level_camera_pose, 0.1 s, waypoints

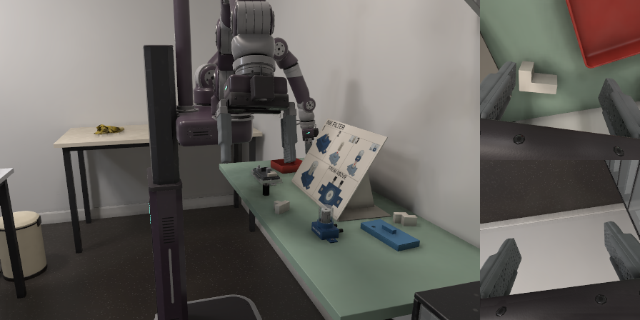R 28 139 566, 4 92 -38, 97 6 24, 94. L 307 393 1612, 9 100 2, 14 -4 99, 94. Base. Camera 1284, 0 25 97, 100 1 0
R507535392504592462597506524094 L577598653509600502514496599094 B500500500

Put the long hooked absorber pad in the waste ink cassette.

R507535392503593462597506524094 L587601648500600500509500600094
